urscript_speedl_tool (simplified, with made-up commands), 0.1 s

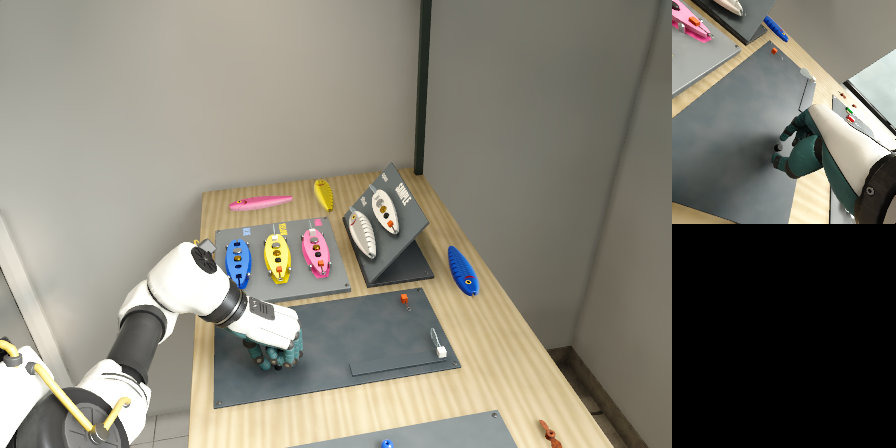R -115 630 606, 0 100 0, 99 0 17, 12, tips 15 28 124, 15 67 126, 6 43 74, -10 40 66, -21 39 59. Base. Camera 646, -2 53 85, 100 4 0

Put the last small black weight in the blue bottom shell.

speedl(in_tool([0.001, 0.002, -0.005, 0.00, 0.00, 0.00]), a=5)
rq_move(235)
set_thumb([-0.012, 0.034, 0.000])
set_index([0.001, -0.068, -0.010])
set_middle([0.000, 0.000, 0.000])
set_ring([0.000, 0.000, 0.000])
set_little([0.000, 0.000, 0.000])
set_base([0.000, 0.000, 0.00])
